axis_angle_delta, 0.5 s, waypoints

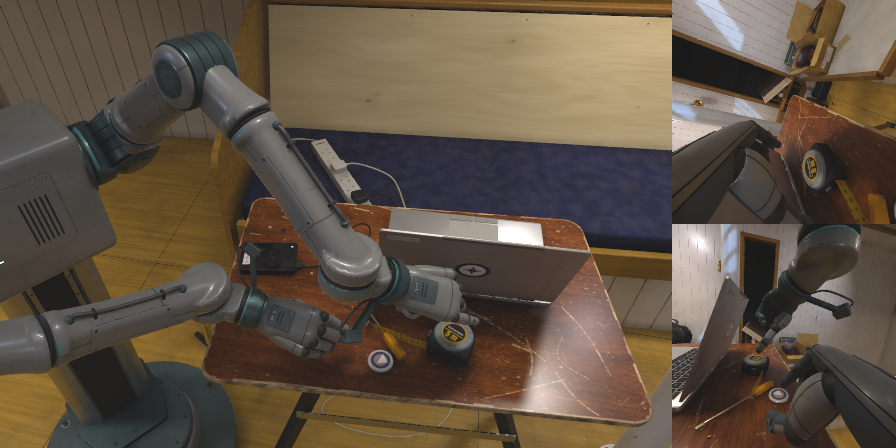R 512 321 821, 17 65 -74, 93 15 34, 17, tips 15 22 122, 15 72 123, 6 36 86, -8 31 78, -18 32 69. L 624 437 864, -19 48 -86, -85 -52 -10, 62, tips 15 8 122, 16 -102 119, 7 -36 86, -8 -31 78, -18 -32 69. Camera 927 -23 1552, -56 47 -68, 65 76 -2

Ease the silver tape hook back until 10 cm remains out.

right position: -1.8 -2.4 2.6; rotation: -0.49 0.37 0.79 0.3; gripper: 1.7; thumb: 0.0 -0.1 0.0; index: 0.0 0.0 0.0; middle: 0.0 0.0 0.0; ring: 0.0 0.0 0.0; little: 0.0 0.0 0.2
left position: -2.0 -1.7 3.8; rotation: -0.24 0.84 0.49 0.2; gripper: 6.2; thumb: 0.0 0.0 0.0; index: 0.0 -0.1 0.0; middle: 0.0 0.0 0.0; ring: 0.0 0.0 0.0; little: 0.0 0.0 0.0
